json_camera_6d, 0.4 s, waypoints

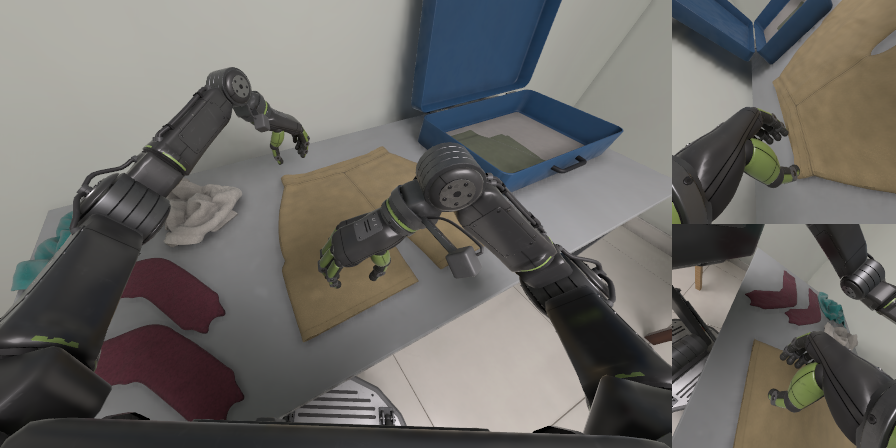R 33 92 424, 0 64 76, -99 11 -9, 50, tips 15 15 124, 21 79 125, 4 80 126, -12 80 122, -28 82 109. L -122 -186 669, -4 59 81, -84 42 -35, 49, tips 15 -15 124, 21 -79 125, 4 -79 125, -12 -80 122, -27 -82 109. Base. Head 1 50. Camera 1275, 0 -64 -77
{"right": {"position": [0.033, 0.092, 0.424], "rotation": [0.139, 0.757, -0.638, -0.990, 0.107, -0.087], "gripper": 0.050, "thumb": [0.015, 0.015, 0.124], "index": [0.021, 0.079, 0.125], "middle": [0.004, 0.080, 0.126], "ring": [-0.012, 0.080, 0.122], "little": [-0.028, 0.082, 0.109]}, "left": {"position": [-0.122, -0.186, 0.669], "rotation": [0.548, 0.689, -0.474, -0.835, 0.423, -0.351], "gripper": 0.049, "thumb": [0.015, -0.015, 0.124], "index": [0.021, -0.079, 0.125], "middle": [0.004, -0.079, 0.125], "ring": [-0.012, -0.080, 0.122], "little": [-0.027, -0.082, 0.109]}, "base": [0.000, 0.000, 0.000], "head": [0.026, 0.872]}

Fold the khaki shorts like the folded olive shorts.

{"right": {"position": [-0.045, 0.148, 0.446], "rotation": [0.351, 0.717, -0.602, -0.936, 0.269, -0.227], "gripper": 0.050, "thumb": [0.015, 0.014, 0.124], "index": [0.021, 0.079, 0.125], "middle": [0.004, 0.081, 0.125], "ring": [-0.012, 0.079, 0.122], "little": [-0.028, 0.082, 0.109]}, "left": {"position": [-0.134, -0.163, 0.719], "rotation": [0.427, 0.744, -0.513, -0.903, 0.323, -0.284], "gripper": 0.050, "thumb": [0.015, -0.014, 0.124], "index": [0.021, -0.079, 0.125], "middle": [0.004, -0.079, 0.125], "ring": [-0.012, -0.080, 0.121], "little": [-0.027, -0.081, 0.109]}, "base": [0.000, 0.000, 0.000], "head": [0.026, 0.873]}
